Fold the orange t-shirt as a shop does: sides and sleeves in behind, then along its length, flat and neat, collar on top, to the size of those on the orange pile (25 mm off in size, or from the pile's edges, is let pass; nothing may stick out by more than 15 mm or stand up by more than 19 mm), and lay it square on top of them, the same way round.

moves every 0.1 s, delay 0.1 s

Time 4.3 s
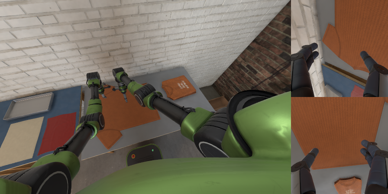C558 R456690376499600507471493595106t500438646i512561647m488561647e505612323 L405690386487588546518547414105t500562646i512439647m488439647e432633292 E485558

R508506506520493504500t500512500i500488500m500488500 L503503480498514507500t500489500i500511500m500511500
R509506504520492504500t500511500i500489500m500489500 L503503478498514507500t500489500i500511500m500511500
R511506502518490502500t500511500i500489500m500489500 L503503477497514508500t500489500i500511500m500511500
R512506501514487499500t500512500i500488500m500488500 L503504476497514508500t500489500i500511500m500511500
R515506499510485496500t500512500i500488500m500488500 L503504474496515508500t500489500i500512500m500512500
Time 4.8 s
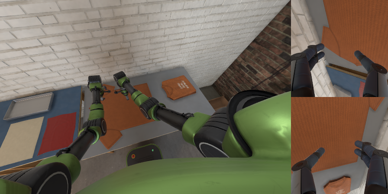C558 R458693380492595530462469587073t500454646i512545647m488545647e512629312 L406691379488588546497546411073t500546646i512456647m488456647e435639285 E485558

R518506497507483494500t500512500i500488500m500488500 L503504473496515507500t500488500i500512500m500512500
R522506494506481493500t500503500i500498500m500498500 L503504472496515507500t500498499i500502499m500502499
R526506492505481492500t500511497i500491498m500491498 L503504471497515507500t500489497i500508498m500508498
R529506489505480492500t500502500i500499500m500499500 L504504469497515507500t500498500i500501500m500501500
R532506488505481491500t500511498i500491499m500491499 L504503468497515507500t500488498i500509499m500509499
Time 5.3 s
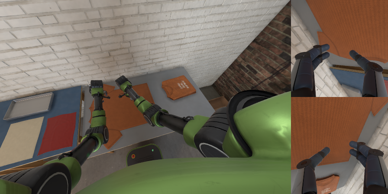C558 R465696379490592538441463572048t500467645i512532647m488532647e517637305 L407693369488589544475540412049t500534645i512467646m488467646e438645276 E485558

R535506486505480491500t500500501i500499501m500499501 L504503467496515507500t500500501i500502501m500502501
R537506484505481491500t500506499i500495499m500495499 L505504466496515507500t500494499i500505499m500505499
R538506482505481491500t500496501i500501500m500501500 L505504464496515507500t500503501i500499501m500499501
R539505481505481492500t500497501i500501500m500501500 L505505463497515507500
R539505481505480492500 L506504462497515507500
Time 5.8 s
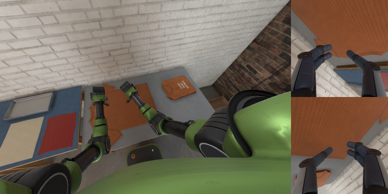C558 R478698374489590542421467551034t500475645i512526646m488526646e526646294 L408695357489590542454533417035t500526644i512473646m488473646e441651264 E485558

R540505480505480491500 L506505461497515507500
R539505479505480491500 L507505459496515507500
R538505479504481491500 L507505458496515507500
R537504479501482492500 L507505456494516505500
R536504478497483492500 L507505454493516504500
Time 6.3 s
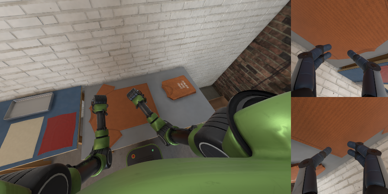C558 R493700367488589544407474526040t500471646i512528646m488528646e539653281 L410697342489591540435524428040t500529645i512472647m488472647e445655248 E485558

R536504477493483492500 L508506452490516502500
R536504476490484492500 L508506449488516501500
R536504474488484492500 L509507446487516501500
R537504472487485492500 L510507443487516500500
R537503469486485492500 L512507439487516500500
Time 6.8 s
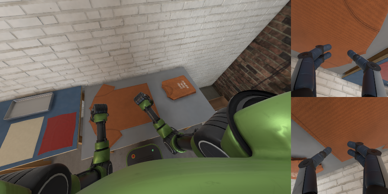C558 R507702359488594533401485505040t500471646i512528646m488528646e547656272 L413699323494595530420513441040t500529645i512472647m488472647e448656233 E485558

R538503468486485492500 L513507436486516500500
R538503466486485492500 L514508434486516500500
R538503465486485492500 L514508433486516500500
R536503466487486493500 L513508436487515500500
R532502469489488494500 L512507441489514500500
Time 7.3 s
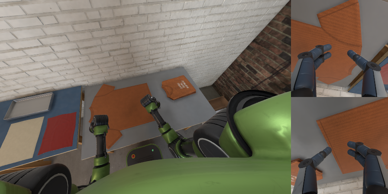C558 R521704346493599513401495487040t500471646i512528646m488528646e553656264 L419702298499599513409504458040t500529645i512472647m488472647e452654214 E485558

R526502474491490495500 L510506451491511500500
R520501480493492496500 L508504462493509500500
R512501487 L505502476
hold
hold
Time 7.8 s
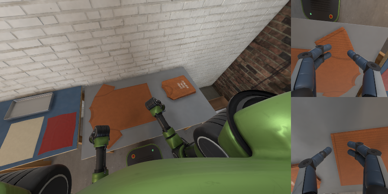C558 R530704334499600501403499474040t500471646i512528646m488528646e556656254 L421704278500600501404500473040t500529645i512472647m488472647e451649198 E485558

R501500499
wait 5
L500499499
hold
hold
R500501499 L500502499
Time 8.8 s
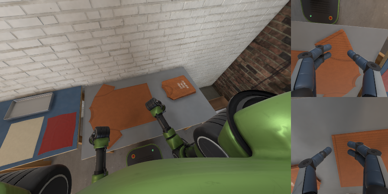C558 R532705336500600500404500473040t500471646i512528646m488528646e558656256 L423705279500600500404500473040t500529645i512472647m488472647e454650198 E485558

R500507499e500507500 L500507499e500508500
R500515499e500516500 L500516499e500516500
R501525499e500524500 L500525499e500524500
R501532499e500528500 L501532499e500528500
R501534500e500529500 L501534499e500529500
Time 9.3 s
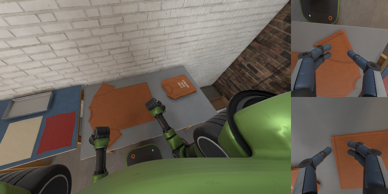C558 R530705335500600500404500473040t500471646i512528646m488528646e555655256 L420706278500600500404500473040t500529645i512472647m488472647e451649198 E485558

R500533500e500529500 L501533499e500529501
R500529500e500529501 L500530500e500529501
R500528499e500529501 L500528500e500529501
R500527499e500529500 L500527500e500529501
R500528499e500529500 L500527499e500529500
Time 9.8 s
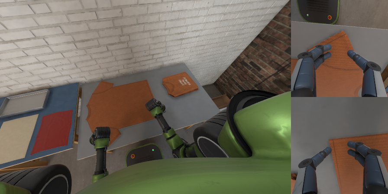C558 R530708332500600500404500473040t500471646i512528646m488528646e556656253 L421708276500600500404500473040t500529645i512472647m488472647e451649195 E485558

R500525499e500529501 L500525499e500529500
R500518499e500525501 L500518499e500525500
hold
hold
hold
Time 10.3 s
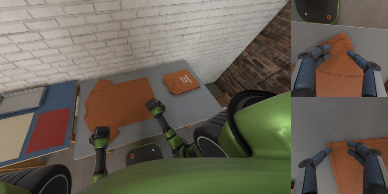C558 R531705336499600500403500474040t500471646i512528646m488528646e556656256 L421705280500600500403500474040t500529645i512472647m488472647e451650199 E485558

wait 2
R500502501 L501502499
R500504502500500499500 L501504499
R499506503 L501506499
R499507503 L501507499
R499507503 L501507499
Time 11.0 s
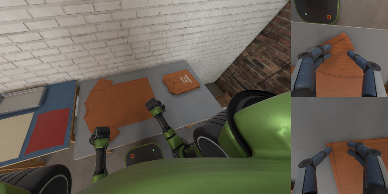C558 R531706336500600500403500474040t500471646i512528646m488528646e556656257 L421706280500600500403500474040t500529645i512472647m488472647e451650199 E485558

R499507503 L501507498
R499506502 L501506498
hold
hold
hold
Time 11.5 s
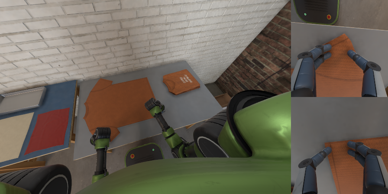C558 R531709338500600500403500474040t500471646i512528646m488528646e555657258 L422709280500600500403500474040t500529645i512472647m488472647e451650199 E485558

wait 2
R501501499 L500501500
L500503500
R501502499 L500504500
L501504499
R500501500 L501504499
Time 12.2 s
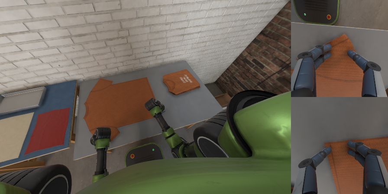C558 R531709338500600500403500474040t500471646i512528646m488528646e555657258 L421709280500600500403500474040t500529645i512472647m488472647e451650199 E485558

R500501500
R500502500
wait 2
L500502499
hold
R500502500
Rt500499500m500500501
hold
Lt500500501
hold
Lt500501501
L500503499499500500500i500499500
Lt500501500
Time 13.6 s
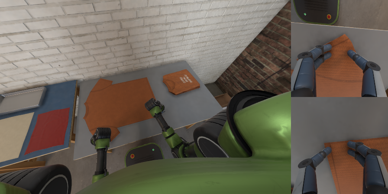C558 R527710330500600500403500474040t500471645i512528646m488528647e552657251 L418710272500600500404500474039t500529646i512472647m488472647e448650192 E485558

Lm500499500
R500502499t500501500i500499500m500499500 Lt500498500i500501500m500501500
R499502499t500508498i500494499m500494499 L501502500t500492498i500505499m500505499
R498502499t500516495i500488497m500488497 Lt500485496i500510498m500511498
R498502499t500524491i500482495m500481494 L502502500t500478492i500517496m500517495
R497501499t500522491i500482494m500481494 L502502500t500478490i500519494m500519494
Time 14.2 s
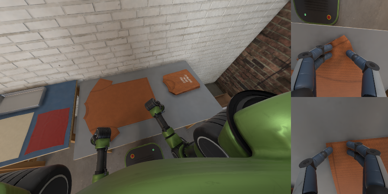C558 R527710330500600500403500474029t500477644i512523646m488524646e552657251 L418710272500600500404500474030t500522644i512476645m488476646e448650192 E485558

R497500498t500515494i500486496m500485496 Lt500484494i500515496m500515496
R497500498t500508498i500491498m500490498 L502501500i500510498m500510498
R497501498t500502501i500496500m500495500 L502502500t500497501i500505500m500506500
Rt500501502i500497501m500496500 Lt500496500
R497501499t500501502i500498501m500497500 L502503499t500497500
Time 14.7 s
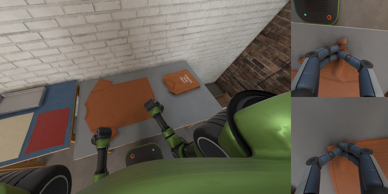C558 R529710337500600500403500474000t500497637i512507641m488507642e555657258 L422710280500600500403500474000t500505638i512491643m488491643e450650199 E485558

R497501499t500504500i500496500m500494499 L502504499t500493498i500506498m500507498
R497502499i500496499
R497502499t500509496i500492497m500491497 L502503500t500489495i500509497m500510497
R497502499 Lt500488494i500510497m500511496
R497502499t500511495i500490496m500490496 L502502500t500487494
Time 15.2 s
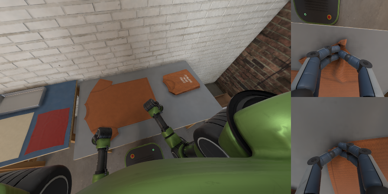C558 R525711330500600500403500474000t500497640i512505643m488505643e552657251 L420711272500600500404500474000t500505640i512493642m488493643e447650192 E485558

R497502498t500511494m500489495 Li500510496m500511496
R497502499t500512494i500490496 L502503500
Rm500489495 Lt500486493i500510495
L501503499m500511495
R499502499t500512494i500490495
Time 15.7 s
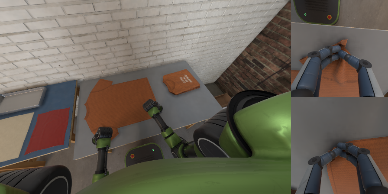C558 R524711329500600500403500474000t500498640i512503643m488504643e552657252 L420711273500600500404500474000t500504641i512494643m488494643e447650192 E485558

Rm500489495 Lm500512495
L501502499
Li500511496
hold
Lt500486493
Li500511495
hold
Lt500485492
Lm500513494
R500501500 L500502499
R500499500 L500499499501500500500
R500497500 L500494499
R500494500501500500500 L500488500502500501500i500512494
R500490500502500501500t500512493i500489495m500488494 L500481502503500501500
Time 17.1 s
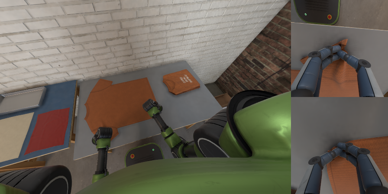C558 R527710337500600500403500474000t500499640i512503643m488504643e555657259 L423710280500600500403500474000t500502640i512495644m488496643e450650199 E485558

R500487501 L499477503504500501500t500486493
R500486501502500501500 L499474505504500501500
R500485503502500501500 L498473506504500501500
R499486504502500501500 L498473509504500501500t500486492i500513494m500511495
R499486505502500501500 L497474511504500501500
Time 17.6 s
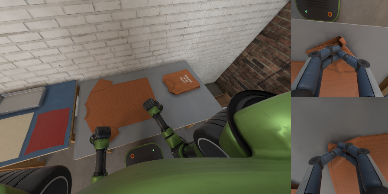C558 R527706337499600502403500474000t500499640i512503643m488503643e555657258 L423702282499600505403500474000t500502641i512494644m488497643e450649198 E485558

R498487506502500501500t500512494m500489495 L496475514504500501500i500514494
R498487506502500500500t500490506i500505504m500505504 L496476515504500501500
R499491505t500494506i500502504m500502504 L497481513
R499494503501500500500t500496505i500500503m500500503 Lt500486492m500511494
Rt500499502i500500501m500500501
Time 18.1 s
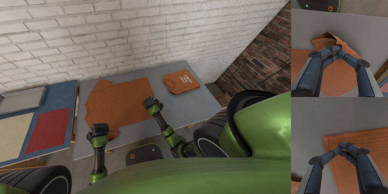C558 R526701340499600505403500474000t500495643i512506646m488506646e554657260 L422692287497599510403500474000t500502641i512494644m488497643e450651202 E485558

Rt500509496i500491496m500491496
Rt500515492i500487494m500487494 Li500514493
Rt500521487i500481490m500482490
Rt500516491i500487493m500487493
Rt500508496i500493497m500493497
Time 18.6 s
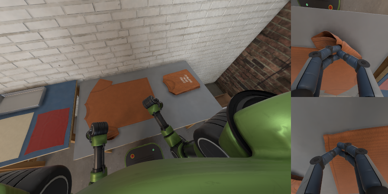C558 R526700340499600505403500474000t500498643i512501645m488501645e554657260 L421691288497599511403500474000t500502641i512494644m488497643e450651203 E485558

Rt500503498i500497498m500497498
R500500499t500494501i500506501m500506501
R500501498499500500500t500475503i500521502m500521502
R500503498t500464502i500534502m500534502
R500504497498500499500t500469502i500537501m500537501
R499506497497500499500t500476499i500527499m500527499
R499506496497500499500
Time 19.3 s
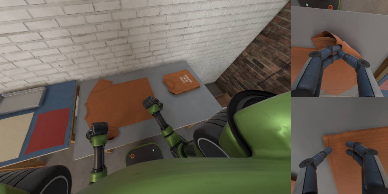C558 R526701340499600504403500474046t500467646i512530648m488530648e554657260 L421691288497599511403500474000t500502641i512494644m488497643e450651203 E485558

R499507497497500499500
R500507497t500498500m500502500
R500507497498500500500
R500507497
R500507498
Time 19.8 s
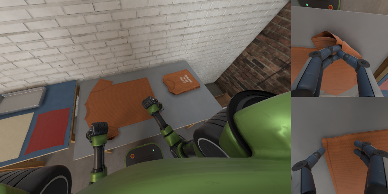C558 R525704339500600501403500474073t500455645i512544647m488544647e554657261 L421691288497599511403500474000t500502641i512494644m488497643e450651203 E485558

R500507498
R500507498
R500507498
R501507498
R501506498
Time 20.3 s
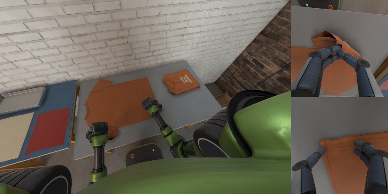C558 R525706338500600500403500474073t500455646i512544647m488544647e554657261 L421691288497599511403500474000t500502641i512494644m488497643e450651203 E485558

R501505499
hold
hold
R500500499
hold
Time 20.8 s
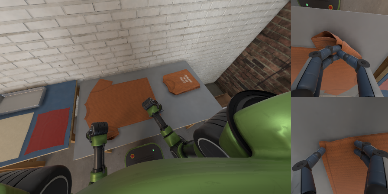C558 R525708338500600500403500474073t500455646i512544647m488544647e554657260 L421691288497599511403500474000t500502641i512494644m488497643e450651203 E485558

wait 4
R501499499
hold
hold
R500499499
hold
hold
R500500499
R500501499
R500502499
R501503499
R501503499
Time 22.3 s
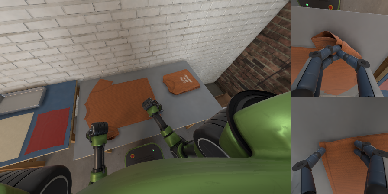C558 R525709338500600500403500474073t500455646i512544647m488544647e554657260 L421691288497599511403500474000t500502641i512494644m488497643e450651203 E485558

R501503499
R500503499
R500503499
hold
Ri500499500
Rm500499500
hold
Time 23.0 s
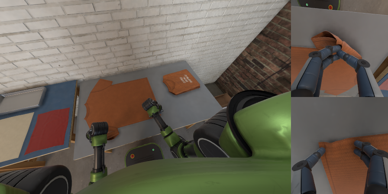C558 R525710338500600500403500474073t500455645i512544646m488544647e554657260 L421691288497599511403500474000t500502641i512494644m488497643e450651203 E485558

hold
Rt500503500i500498500m500498500
R499503499t500510500i500492500m500493500
R498503498t500519498i500486499m500486499
R497502498t500528494i500478497m500478497
R497502498t500526493i500478496m500478496
R497502498t500516496i500483497m500483497
R497501498t500505499i500492499m500492499
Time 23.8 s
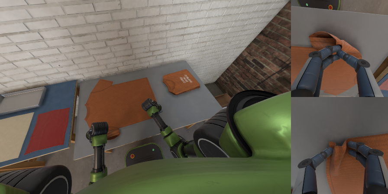C558 R524710338500600500403500474029t500480641i512525644m488526644e554657261 L421691288497599511403500474000t500502641i512495644m488497643e450651203 E485558

R496500498t500493504i500503502m500502502
R496500498t500485505i500511503m500510503
R496500499t500483505i500513503m500512503
R497501499i500510503m500510503
R497502499t500491502i500507502m500507502
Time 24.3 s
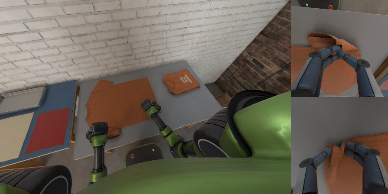C558 R523710337500600500403500474033t500475644i512525645m488525645e554657261 L421691288497599511403500474000t500502641i512495644m488497643e450651203 E485558

R497502498t500501501i500500501m500500501
R496503498t500509498i500494499m500494499
R496503498t500518495i500487497m500487497
R496502498t500525491i500482495m500482495
R497501498t500520493i500484496m500484496
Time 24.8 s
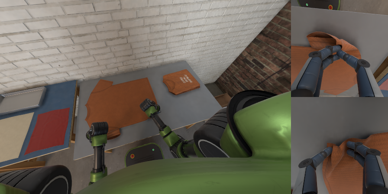C558 R521710337500600500403500474030t500477644i512524645m488524645e553657261 L421691288497599511403500474000t500502641i512495644m488497643e450651203 E485558

R498500499t500510497i500490498m500490498
Rt500500503i500497501m500497501
Rt500496504i500501502m500500502
Rt500496504i500502502m500502502
Rt500496503
Rt500497502
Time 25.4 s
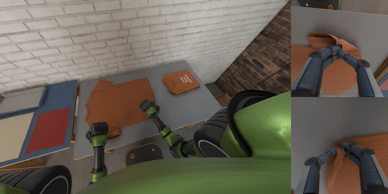C558 R520710336500600500403500474007t500489643i512513644m488512644e553657262 L421691288497599511403500474000t500502641i512495644m488497643e450651203 E485558

Ri500502501m500502501
Rt500501500i500499500m500499500
R499501499t500506498i500495499m500495499
R498501499t500513494i500489496m500490496
R497501499t500518490i500485494m500485494
R497501499t500517491i500486494m500486494
R497501498
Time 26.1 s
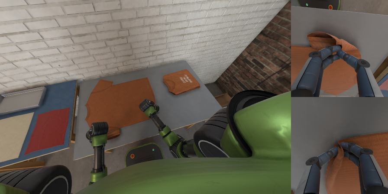C558 R520710336500600500403500474001t500491642i512510644m488510644e553657262 L421691288497599511403500474000t500502641i512495644m488497643e450651203 E485558

hold
hold
R500502499
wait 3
R500499499501500500500 L500498501
R500495500 L500496503501500500500
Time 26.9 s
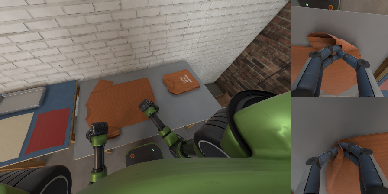C558 R519710336500600500403500474001t500491642i512509644m488510644e553657262 L421691288497599511403500474000t500502641i512495644m488497643e450651203 E485558

R500490501502500500500 L499493507
R500485502503500500500 L498491509502500501500
R499482503504499501500 L497489512502500501500
R499481503504499501500 L497488515502500501500
R499482505504500501500 L496487517502500501500
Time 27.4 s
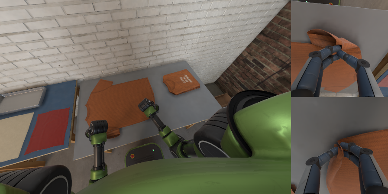C558 R519706337499600503403500474001t500492642i512509644m488510644e553657261 L421688291497599512403500474000t500502641i512495644m488497643e449652205 E485558

R499483506 L496487518502500501500
R499485507503500501500 L496487518502500501500
R499487507 L496487519502500500500
R499488508503500500500 L495487519502500500500
R498489508503500500500 L495488520502500500500
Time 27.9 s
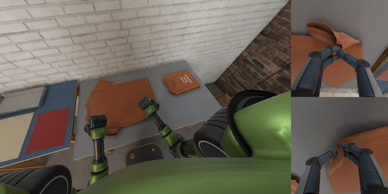C558 R518700340498600507404500474001t500492642i512509644m488510644e553657262 L419683299496599515403500474000t500502641i512494644m488497643e449654213 E485558

R498491509 L495489520
R498492509502500501500 L495490520502500501500
R498492510 L495491521
R498492511 L495492521
R497493512 L495492521
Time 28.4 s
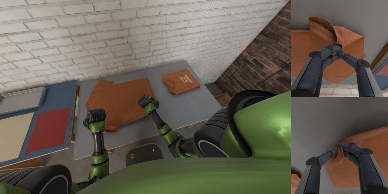C558 R517697344497599510404500474001t500492642i512509644m488510644e551657264 L417679307495598517403500474000t500501641i512494644m488497643e448656222 E485558

R497494512 L495493521500500500500
R497494513 L494493522
R497494513 L494494522
R497495513 L494495522
R497496512 L495496522
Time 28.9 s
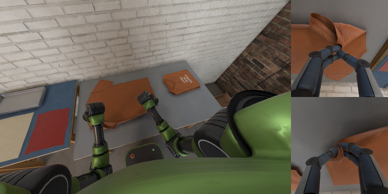C558 R516694349497599510403500474001t500492642i512509644m488510644e549656268 L415677316495598517403500474000t500501641i512494644m488497643e446657232 E485558

R497497512 L494496522
R497498512 L494498522500500500500
R497499512 L494498522499500500500
R497499511 L494499522
R497500511 L494500522498500499500
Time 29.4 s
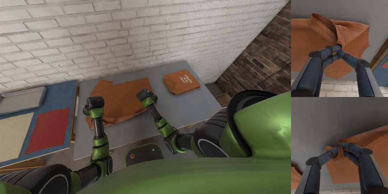C558 R515694354497599510404500474001t500492642i512509644m488510644e546656272 L412676325496599516403500474000t500501641i512494644m488497643e445656242 E485558

R497500511 L494501522
R498500511499500499500 L495501523498500499500
R498500510 L495502522
R498500509 L495502521
R498500508 L495502518499500500500
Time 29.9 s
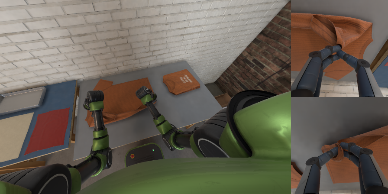C558 R514694358498600509404501474001t500492642i512509644m488510644e544655276 L410677334497599513403500474000t500501641i512494644m488497643e443655251 E485558

R498501506 L496502515499500500500
R499501505 L497501511
R499500503
hold
hold
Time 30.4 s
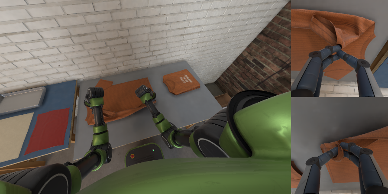C558 R513694360498600509404501474001t500492642i512509644m488510644e542654279 L409678339497599512403500474000t500501641i512494644m488497643e442654257 E485558

hold
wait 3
R500500500 L500500502499500500500
R500500501499500500500 L499501505
R500500503 L498503509
R500500505498500500500 L497504512498500499500
